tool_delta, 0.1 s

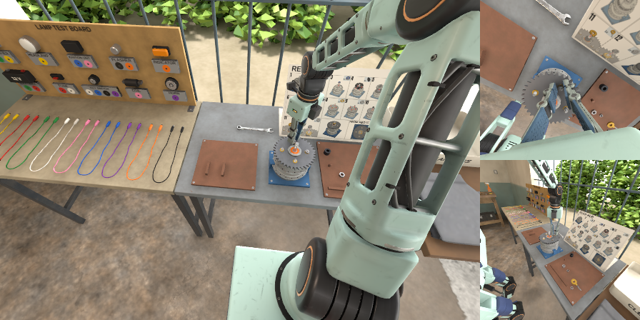R 201 576 508, 0 100 0, 76 0 65, 17. Base. Camera 711, 0 82 57, 100 0 0

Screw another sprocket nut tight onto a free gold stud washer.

R500499500500500474500 B500500500
